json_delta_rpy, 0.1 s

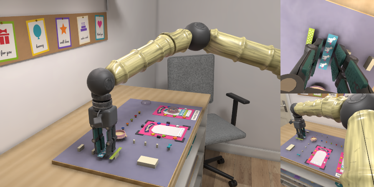R 783 282 46, -1 0 -100, 100 -2 -1, 29. Camera 395 978 498, 33 -89 -31, -94 -35 -1

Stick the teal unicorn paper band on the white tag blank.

{"arm": {"rotation": {"roll": 0.0, "pitch": -0.5, "yaw": 0.0}, "grip": 0.14}}
